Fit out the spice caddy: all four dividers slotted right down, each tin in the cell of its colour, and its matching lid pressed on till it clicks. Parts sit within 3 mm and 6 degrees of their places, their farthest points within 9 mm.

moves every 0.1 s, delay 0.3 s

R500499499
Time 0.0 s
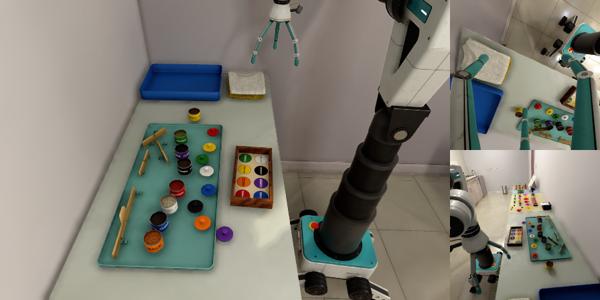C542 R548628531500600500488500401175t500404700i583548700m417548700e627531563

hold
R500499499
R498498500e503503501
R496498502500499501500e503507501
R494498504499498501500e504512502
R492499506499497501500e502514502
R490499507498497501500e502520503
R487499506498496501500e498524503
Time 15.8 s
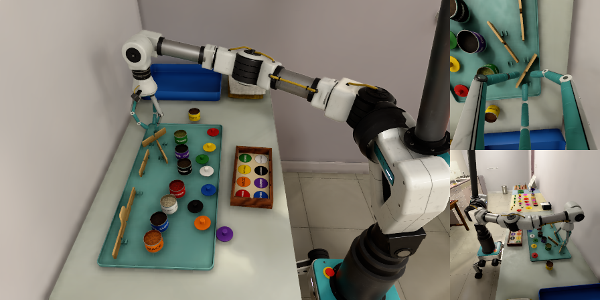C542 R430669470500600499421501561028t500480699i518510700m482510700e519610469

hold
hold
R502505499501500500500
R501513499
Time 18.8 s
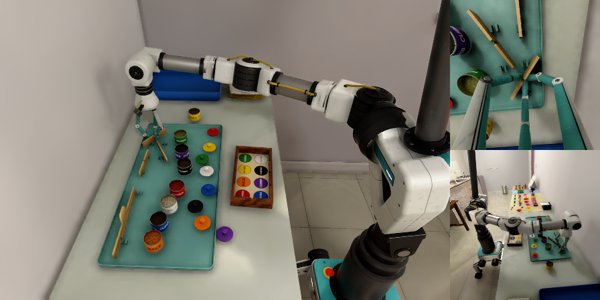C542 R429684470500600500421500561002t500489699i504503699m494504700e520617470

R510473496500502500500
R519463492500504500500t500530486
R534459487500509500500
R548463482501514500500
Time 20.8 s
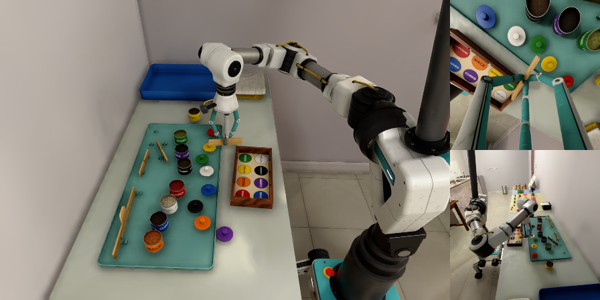C542 R502667444499600502491498600000t500492698i503504699m497504699e560618506

R528513489499503499500
R514513494
R506509497
R502505498
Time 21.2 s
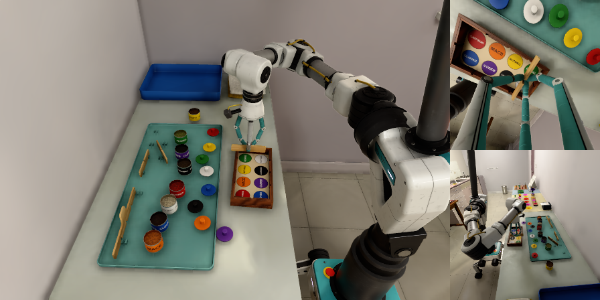C542 R521669437500600503507498600000t500492698i503504699m497504699e566617508

hold
hold
hold
hold
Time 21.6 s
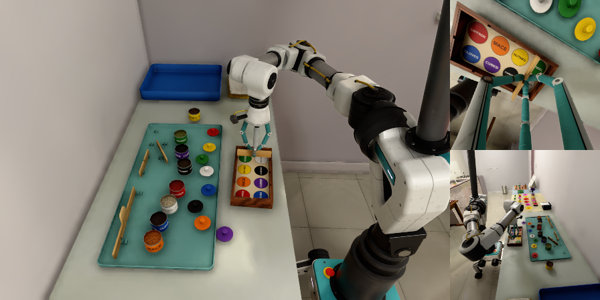C542 R524672436500600502508498600000t500492698i503504699m497504699e568618509

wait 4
R501502499501500500500
R501505500502500500500
R501507500503501500500
R501507500503501501500
R501506499
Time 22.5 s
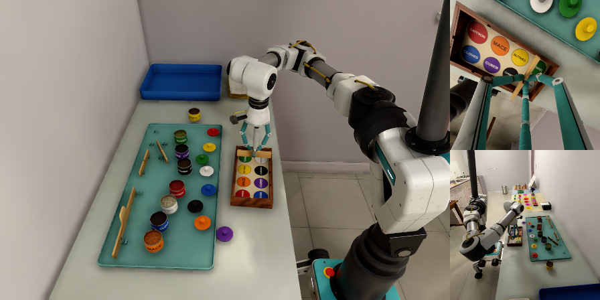C542 R524673436501600502508498600000t500492698i503504699m497504699e568618509

R501505498
R501503497501500500500
R500502496
R500502496
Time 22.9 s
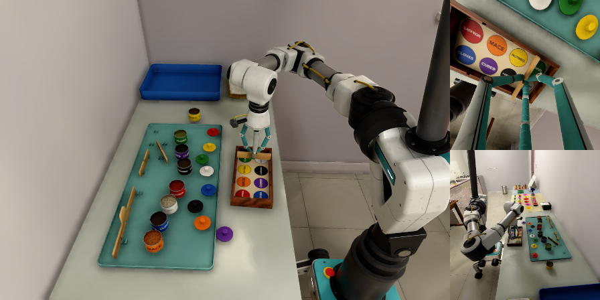C542 R524675437500600505509495600000t500492698i503504699m497504699e567618509

R500501495
hold
R501502498
hold
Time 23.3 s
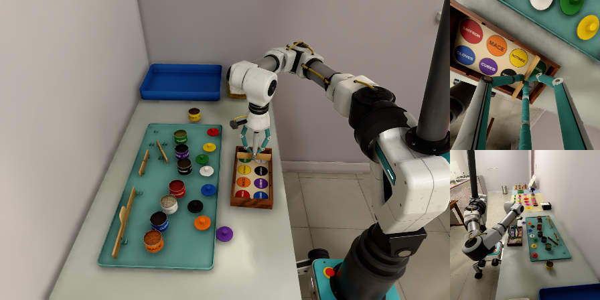C542 R524676436500600505509495599000t500493698i503504698m497504699e566619508

hold
hold
hold
hold
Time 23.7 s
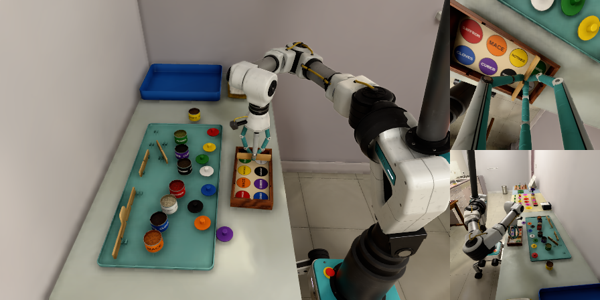C542 R524676435500600505509495599000t500493698i503504698m497504699e565619508

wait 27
R501498499
R501494499
R501490499
R501487499
hold
hold
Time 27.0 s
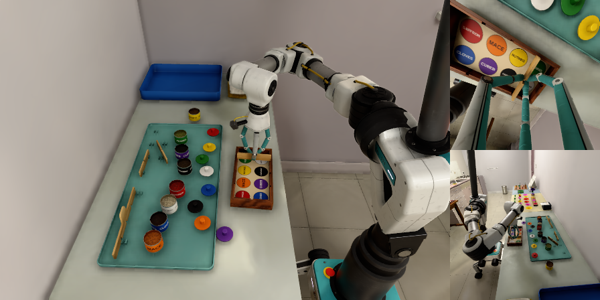C542 R524676435500600505509495599000t500493698i503504699m497504699e566619508

R500497499
hold
hold
hold
